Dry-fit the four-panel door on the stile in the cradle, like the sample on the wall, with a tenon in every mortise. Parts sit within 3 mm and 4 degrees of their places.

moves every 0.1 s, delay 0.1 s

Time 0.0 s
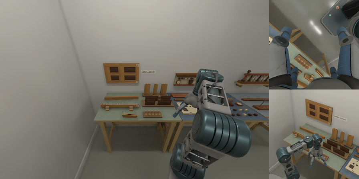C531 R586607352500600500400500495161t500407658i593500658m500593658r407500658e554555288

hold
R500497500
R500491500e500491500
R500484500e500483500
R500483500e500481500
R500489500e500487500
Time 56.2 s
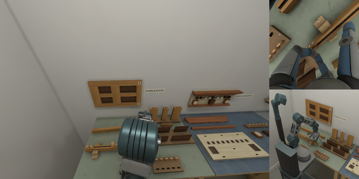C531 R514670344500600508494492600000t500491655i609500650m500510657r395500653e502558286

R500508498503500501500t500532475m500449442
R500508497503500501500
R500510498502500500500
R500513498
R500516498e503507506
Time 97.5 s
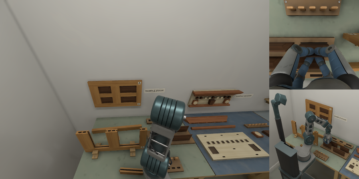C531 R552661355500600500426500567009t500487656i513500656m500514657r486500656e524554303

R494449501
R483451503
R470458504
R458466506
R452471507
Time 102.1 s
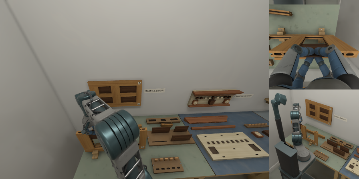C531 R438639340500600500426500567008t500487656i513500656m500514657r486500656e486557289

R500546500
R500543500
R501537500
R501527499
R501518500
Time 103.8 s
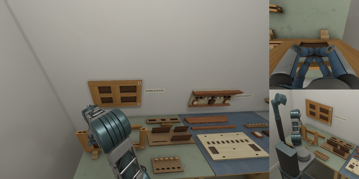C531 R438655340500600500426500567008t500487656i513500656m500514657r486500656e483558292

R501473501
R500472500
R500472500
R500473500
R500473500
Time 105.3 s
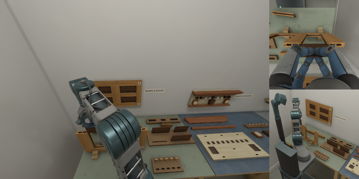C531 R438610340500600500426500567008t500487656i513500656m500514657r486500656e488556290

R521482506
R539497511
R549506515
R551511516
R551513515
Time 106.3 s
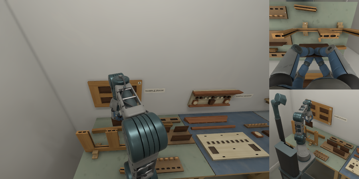C531 R483613353500600500425500567008t500487656i513500656m500514657r486500656e506554285

R551514513
R552515510
R552516507
R552517505
R551519502
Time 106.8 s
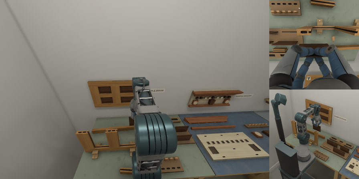C531 R511622359500600500426500567008t500487656i513500656m500514657r486500656e513554287

R551519499500499500500
R550520496
R550521495
R549523494
R546526494e508499512
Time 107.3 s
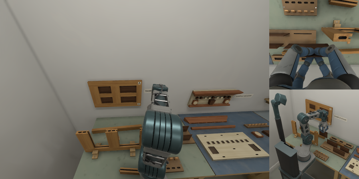C531 R538633357499600500425499566008t500487656i513500656m500514657r486500656e519554290

R536535495
R524544497
R512549498
R503547499
R499537500
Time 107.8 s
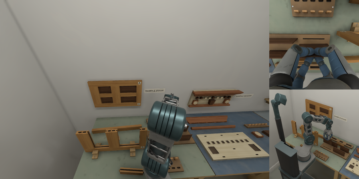C531 R552655355499600500425500566008t500487656i513500656m500514657r486500656e525554301

R498526500
R499513500
hold
hold
hold
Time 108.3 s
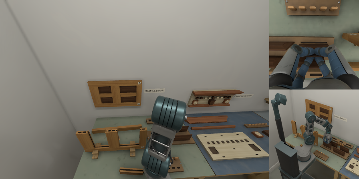C531 R552664355500600500425500566008t500487656i513500656m500514657r486500656e527554305

hold
R500504500
R499507500500501500500
R499509501
R500510500
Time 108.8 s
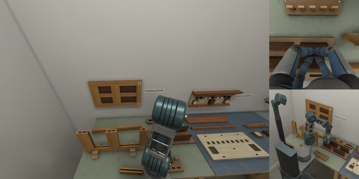C531 R552667355500600500425500567008t500487656i513500656m500514657r486500656e528554307

R501510499
R501509499
R501508500e499502507
R500508500e497502507
R500505499
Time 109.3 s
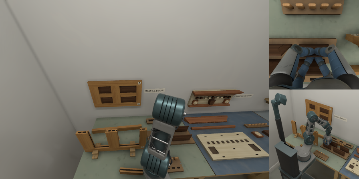C531 R552672355500600500426500567008t500487656i513500656m500514657r486500656e529555311

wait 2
R500501500500500499500
hold
Rt500534472i453500451m500451450r547500452
Rt500522483i465500469m500464468r535500470
R500500501t500493497i499500493m500498493r501500493
Rt500472502i527500501m500526501r474500501
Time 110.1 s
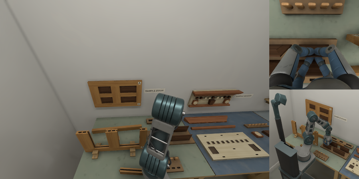C531 R552672355499600500426500567009t500487654i513500655m500514655r486500655e529555311

Rt500467503i533500502m500531502r468500502
R500499500t500472503i534500503m500533503r467500504
R500498500t500490501i515500501m500515501r485500502
R500490500t500499500i503500500m500504500r497500500
R500480500t500502500m500498500r502500500
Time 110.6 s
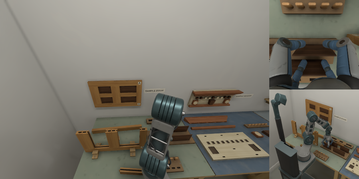C531 R552671355500600500425500567072t500455657i546500657m500546657r454500657e528555309

R500467500t500502500r502500500
R500456500
R500450500
R500447500
R497447501
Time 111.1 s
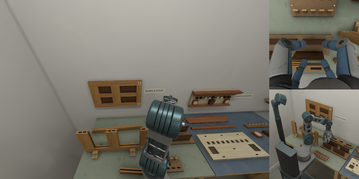C531 R552647355501600501426500567069t500457657i544500657m500544657r456500657e521554296

R491448502
R477456505
R464466507
R453480509
R448490509
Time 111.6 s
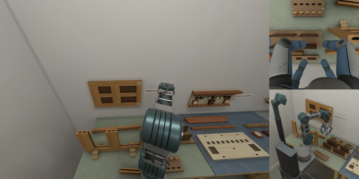C531 R538627358501600500426500567068t500457657i544500657m500544657r456500657e516554289

R446496505
R446497500
R446497494e486500491
R447498490e486500489
R448498486e488500487
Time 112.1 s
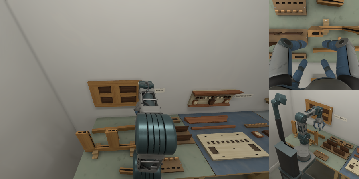C531 R509625357501600500426500567068t500457657i544500657m500544657r456500657e510554285

R450498484
R450499483
R449499482
R449498482
R450498483
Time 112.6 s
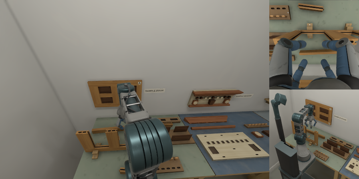C531 R481624348501600500426500567068t500457657i544500657m500544657r456500657e505554280

R451499484500501501500
R455500485
R469506489
R485512495
R495509499
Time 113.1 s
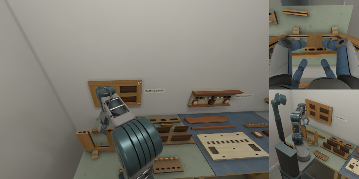C531 R462626342500600500426500568068t500457657i544500657m500544657r456500657e499554280

R499503500
hold
R501500500
R501501500t500505500i496500500m500496500r504500500
R501508500
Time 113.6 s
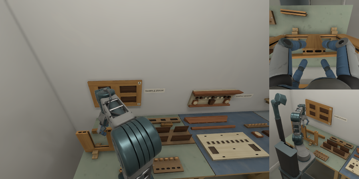C531 R461627341500600500426500567067t500458657i543500657m500543657r457500657e499554280

R501515500t500505500m500496500r504500500
R500518500t500505500i496500500m500496500r504500500
R500518500t500505500i496500500m500496500r504500500
R500515500t500505500m500496500r504500500
R501510500t500505500i496500500m500496500r504500500
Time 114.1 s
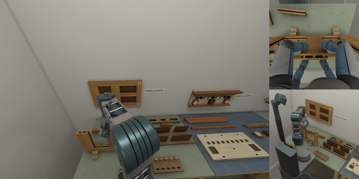C531 R461636341500600500426500567052t500466657i537500657m500537657r463500657e498554282

R501504500t500505500m500496500r504500500
R500501500t500505500i496500500m500496500r504500500
Rt500505500m500496500r504500500
R500500500t500505500i496500500m500496500r504500500
Rt500505500m500496500r504500500
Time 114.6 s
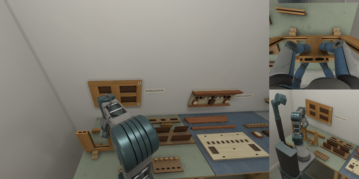C531 R461637341500600500426500567039t500473657i533500657m500531657r469500657e498554282

Rt500505500i497500500m500496500r504500500
Rt500499500i497500501m500496501r501500501
Rt500499500i497500501m500501500r499500500
Ri496500501m500501500
Ri495500500
Ri494500500
Ri494500500
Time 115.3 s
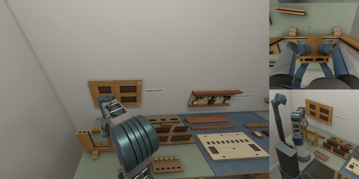C531 R461637341500600500426500567037t500474658i525500658m500530658r469500657e498554282

Rt500508497i489500495m500488496r511500496
Rt500523487i467500479m500465481r534500482
Rt500535477i452500459m500449462r550500463
R500498500t500536473i449500452m500447454r552500456
R500491500t500535475i450500453m500448455
R500482500i451500454r551500457
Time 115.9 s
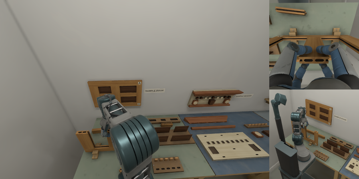C531 R461637341500600500426500567028t500479655i521500656m500526656r473500656e499554281

R501477500t500534476
R502474501e499500497
R508474507
R517477513
R529489523
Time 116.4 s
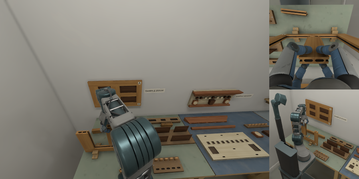C531 R464624343500600500426500567028t500479655i521500656m500526656r473500656e500554281

R537502530
R540508533
R540508533
R540508532
R541508533
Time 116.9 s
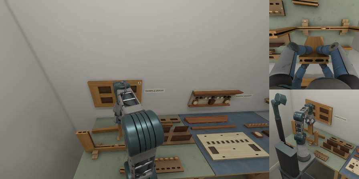C531 R484626359499600500426500567028t500479655i521500656m500526656r473500656e505554292

R541508533
R540508532
R540508532
R540508532
R541508533
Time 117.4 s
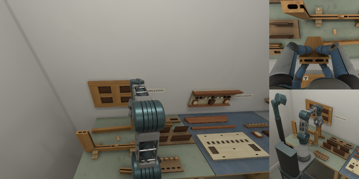C531 R506630377500600500426500567028t500480655i521500656m500526656r473500656e512556307

R540508533
R540507532
R540507532
R540508532
R540508532
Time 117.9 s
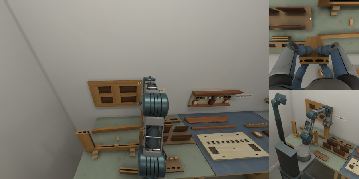C531 R527635394500600500426500567028t500480655i521500656m500526656r473500656e522560325

R539508531t500533477i451501455m501448454
R535508528e518517529
R525510520
R513512510
R505508504
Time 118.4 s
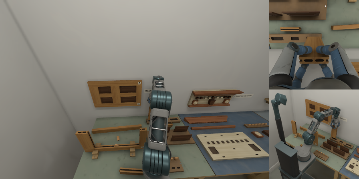C531 R545640408500600500426500567028t500479655i521500656m500526656r473500656e531568338

hold
hold
hold
hold
hold
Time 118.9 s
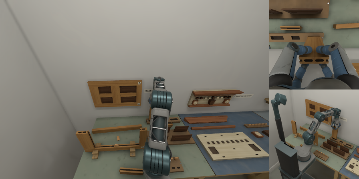C531 R546642409500600500426500567028t500479655i521500656m500526656r473500656e531568338

R500504500
R501509500
R501511500
R500510500
R500511498
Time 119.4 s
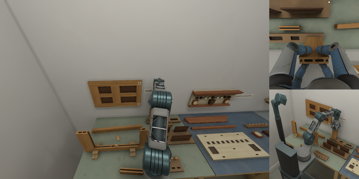C531 R546646409500600500426500567028t500479655i521500656m500526656r473500656e531568339

R500511498
R500509498
R500507499i451501455m501448453r551501456
R500504499
hold
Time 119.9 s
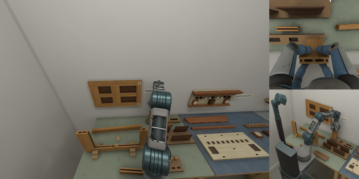C531 R546651408500600500426500567028t500479655i521500656m500526656r473500656e531569339

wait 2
Rt500518491i471501482m501468482r531501483
R500500500t500500501i501500500m500500501r500500501
Rt500498500i502500500m500502500r498500500
R500500501t500496500i504500500m500504500r496500500
Rt500492499i509500499m500506499r494500499
R500499500t500490501i510500500m500506500r493500500
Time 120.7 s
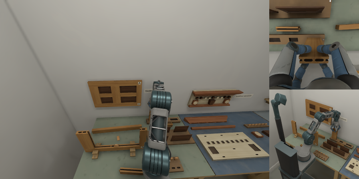C531 R546651408500600500426500567036t500475656i525500657m500530657r469500657e531569340

R500490500t500491501i509500500m500505500r493500500
R500480500t500496501i504500501m500501500r499500501
R499467500500502500500t500499501i501500501r502500501
R495461498500504500500m500498501
R477476493500506500500
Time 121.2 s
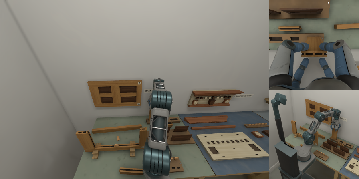C531 R545640408500600501428500569050t500466657i534500657m500535657r465500657e531567337

R459497488499507500500
R449510486499507500500
R449513485500507500500
R452515484500507500500
R452516483500507500500
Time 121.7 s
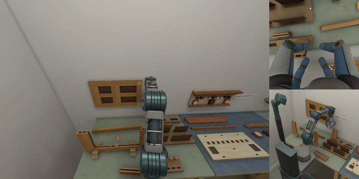C531 R523641402500600500437500578048t500466657i534500658m500533658r466500657e518563330

R454520481500506500500
R458523477500506500500
R461526475500507500500
R462527474500507500500e477500486
R463528474500507501500e478501487
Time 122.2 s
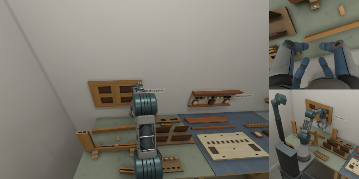C531 R499653390501600500447500585048t500466657i534500658m500533658r466500657e505562322

R463528473500507501500
R464528473500507500500
R463528474500506500500
R462528474500506500500
R463528474500507500500
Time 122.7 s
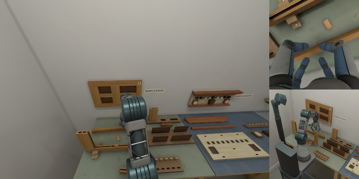C531 R479668376500600500459500591048t500466657i534500658m500533658r466500657e494564318

R465527474500507500500
R468526477500506500500
R479523485
R490520492500501501500
R497511497
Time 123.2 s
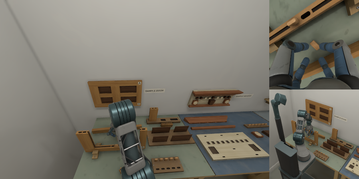C531 R464682365501600500468500595048t500466657i534500658m500533658r466500657e485568318

hold
R500500500500500500500
hold
R500501501
R501505501500501500500
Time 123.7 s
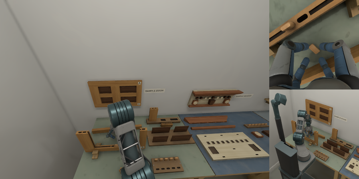C531 R463684365500600500468500595048t500466657i534500658m500533658r466500657e485569318

R501511500500502500500
R501513500
R500512500500501500500
R500510500
R500508500
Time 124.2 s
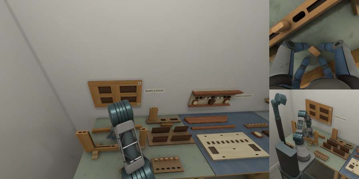C531 R463690365500600500470500595048t500466657i534500658m500533658r466500657e483572321

R500505500
Rm500501500
hold
Rm500502500
Rt500505500i495500500m500496500r505500500
hold
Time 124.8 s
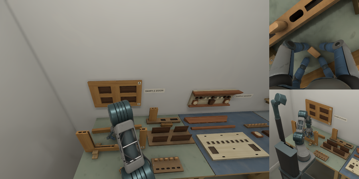C531 R463691365500600500470500595047t500467657i534500657m500533657r466500657e483572322

Rt500505500
Rt500505500i495500500m500495500r505500500
Rt500505500i495500500r505500500
Rt500505500i495500500m500495500r505500500
Rt500500499i495500500m500501500r505500500
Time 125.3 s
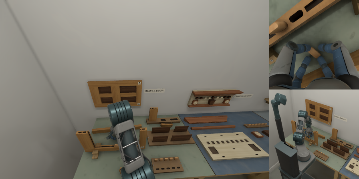C531 R463691365500600500470500595035t500474658i527500658m500528658r474500657e483572322

Rt500499500i495500500r505500500
Ri495500500r505500500
Ri495500500r505500500
Ri495500500r505500500
Ri495500500r505500500
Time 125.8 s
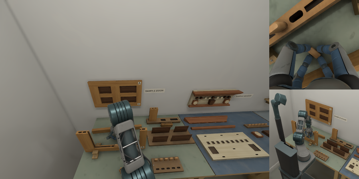C531 R463691365500600500470500595037t500473658i522500658m500528657r480500657e483572322

Ri495500500r505500500
Ri495500500r505500500
Ri495500500r505500500
Rt500501500i499500500r501500500
Rt500505498i494500497m500494498r506500497
Rt500506498i492500496m500492497r508500496
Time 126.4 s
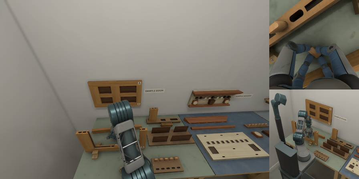C531 R463691365500600500470500596037t500473658i518500658m500529657r484500658e483572322

Ri492500496m500492497r508500496
hold
hold
Rm500494498
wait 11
R500502499
R500499499
R500496500
R501494500t500503499i496500499r505500498
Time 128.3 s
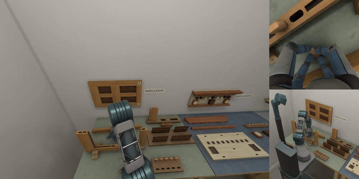C531 R463690365500600500470500595026t500478656i512500655m500523655r489500655e483571321

R501492500t500502499i497500499m500497499r503500499
R500490499t500503499i497500499m500496499r503500499
R500490500t500501502i502500503m500501503r498500503
R500491500i502500503r498500503
R500493500t500501502i501500503m500501503r499500503
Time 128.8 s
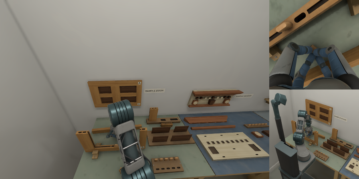C531 R463686365500600500470500595021t500480656i511500655m500520656r491500655e485569319

R500495500t500504500i498500501m500497501r502500501
R500497500t500505500i496500501m500495500r504500501
Rt500505500i495500500m500495500r504500500
Rt500505500i495500500m500495500
Rt500505500m500495500
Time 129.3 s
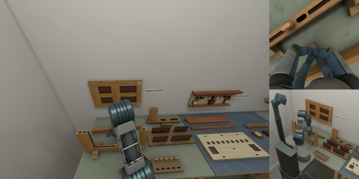C531 R463684365500600500470500595013t500485658i509500658m500517658r492500658e485568318

Rt500497499i508500499m500502499r490500499
R499500500t500484499i521500499m500515499r478500499
R499501500500499500500t500482499i523500499m500517499r477500499
R499501500m500514500r483500500
hold
